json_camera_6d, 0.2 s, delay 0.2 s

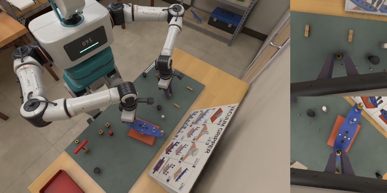R -60 118 805, 1 52 86, -14 85 -51, 14. L 143 -13 981, 21 57 79, -39 79 -47, 32. Base. Camera 863, -2 -52 -86
{"right": {"position": [-0.060, 0.118, 0.805], "rotation": [0.990, 0.113, -0.085, -0.141, 0.849, -0.509], "gripper": 0.014}, "left": {"position": [0.143, -0.013, 0.981], "rotation": [0.897, 0.212, -0.387, -0.391, 0.791, -0.472], "gripper": 0.032}, "base": [0.000, 0.000, 0.000]}

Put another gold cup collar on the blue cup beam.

{"right": {"position": [-0.060, 0.118, 0.805], "rotation": [0.990, 0.113, -0.085, -0.140, 0.849, -0.509], "gripper": 0.028}, "left": {"position": [0.143, -0.013, 0.981], "rotation": [0.897, 0.212, -0.387, -0.390, 0.791, -0.472], "gripper": 0.000}, "base": [0.000, 0.000, 0.000]}
